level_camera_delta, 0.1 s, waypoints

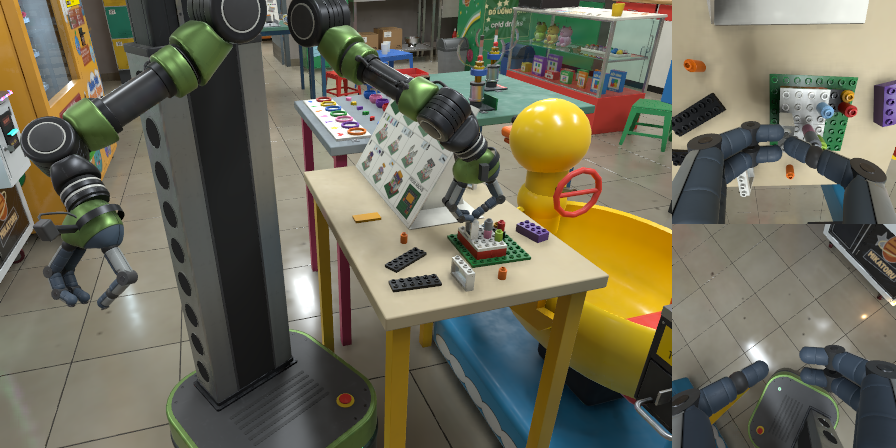R -368 422 576, -9 91 -41, -95 4 30, 30, tips 0 -24 130, 12 23 131, -12 23 131. L 262 468 900, 2 100 -1, 99 -2 15, 0, tips 0 8 128, 12 -9 130, -12 -8 130. Base. Camera 542, -2 46 89, 100 3 0

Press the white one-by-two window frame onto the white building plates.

R501500500501500500501t500500500i500500500m500500500 L500500500500501501500t500495498i500506498m500507497 B500500500
